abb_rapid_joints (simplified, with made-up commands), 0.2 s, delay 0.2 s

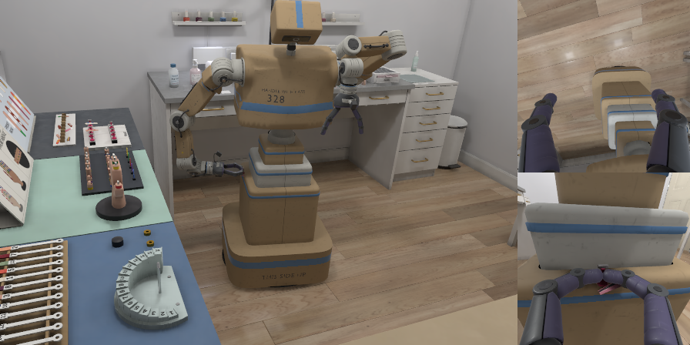R joints -15 39 -53 58 -52 65 42, -22 -165 500, 14 99 -5, 99 -14 0, 0, tips 0 -9 130, 0 6 131. L joints 132 14 -100 99 -84 33 -96, 385 136 846, 0 0 -100, 0 -100 0, 126, tips 0 75 146, 0 -74 147. Torso joints 273. Base. Camera 1880 -472 1412, -89 18 -43, 17 98 5
T_ROB_R: MoveAbsJ [-14.9,38.9,-53.4,57.7,-52.4,64.8,41.9], v10, fine, tool0;
T_ROB_R: g_MoveTo 0.0;
T_ROB_R: Set_thumb [0.0,-9.1,129.9];
T_ROB_R: Set_index [0.0,6.4,130.7];
T_ROB_L: MoveAbsJ [132.4,13.9,-100.2,99.0,-83.6,33.0,-96.3], v10, fine, tool0;
T_ROB_L: g_MoveTo 126.1;
T_ROB_L: Set_thumb [0.0,74.6,146.0];
T_ROB_L: Set_index [0.0,-74.0,146.6];
Set_torso [273.1];
Set_base [0.0,0.0,0.0];

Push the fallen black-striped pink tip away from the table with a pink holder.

T_ROB_R: MoveAbsJ [-14.5,39.3,-53.6,58.0,-52.5,64.6,41.8], v20, fine, tool0;
T_ROB_R: Set_thumb [0.0,-7.4,129.0];
T_ROB_R: Set_index [0.0,4.2,129.5];
